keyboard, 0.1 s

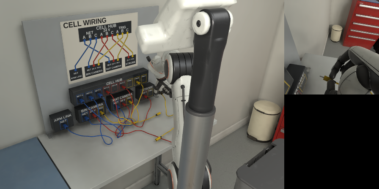R 118 688 1288, -29 90 31, 89 13 44, 0, tips 25 53 155, 28 78 156, 10 64 89, -14 62 79, -31 60 72. Base. Camera 772, 1 47 88, 100 -1 0

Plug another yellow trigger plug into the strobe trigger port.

> a9 f11 w6 q1
